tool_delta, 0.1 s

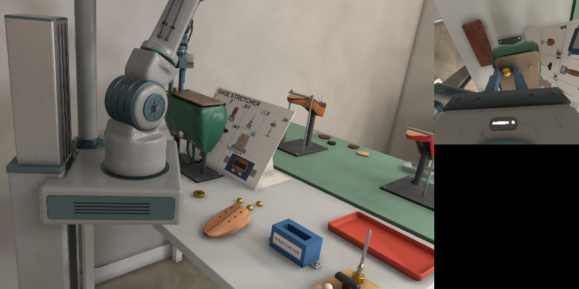R -127 267 1379, 1 100 1, 84 -1 54, 30. Base. Camera 555, 3 32 95, 100 -9 0

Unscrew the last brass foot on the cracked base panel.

R500500500500500474470 B500500500
